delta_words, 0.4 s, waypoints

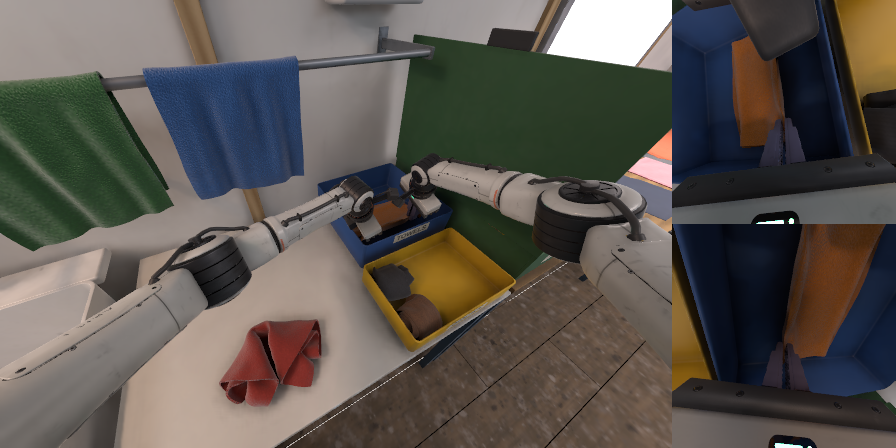R 262 526 568, 16 91 37, -43 -27 86, 6. L 99 525 486, 22 89 39, 42 28 -86, 5. Base. Head 0 45. Camera 1358, 0 71 71, 100 0 0

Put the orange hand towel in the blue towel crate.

R right 5 down 9 near 10 tipnear 3 tipright 2 close 1 L right 5 down 9 near 10 tipnear 4 tipright 2 close 1 B500500500 E501500
